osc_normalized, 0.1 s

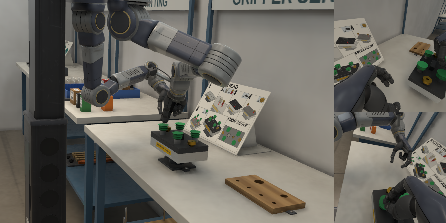R 315 -17 167, -21 15 -97, 57 82 0, 0, tips 15 43 124, 24 50 125, 6 49 124, -11 43 56, -22 42 51. L 421 163 149, -35 -49 -80, -82 58 0, 44, tips 15 -18 124, 23 -76 125, 6 -76 125, -10 -40 66, -22 -39 60. Base. Camera -358 -1336 514, 45 87 -21, 89 -45 6

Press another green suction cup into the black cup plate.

[0.001, 0.031, -0.021, 0.000, 0.000, 0.000, 1.00, -0.003, -0.023, 0.007, 0.006, 0.013, 0.006, 0.000, 0.009, 0.006, 0.000, 0.000, 0.000, 0.000, 0.000, 0.000, 0.000, 0.000, 0.000, 0.000, 0.000, 0.000, 0.09, 0.000, 0.000, 0.000, 0.000, 0.000, 0.000, 0.000, 0.000, 0.000, 0.000, 0.000, 0.000, 0.000, 0.000, 0.000, 0.000, 0.000, 0.000]
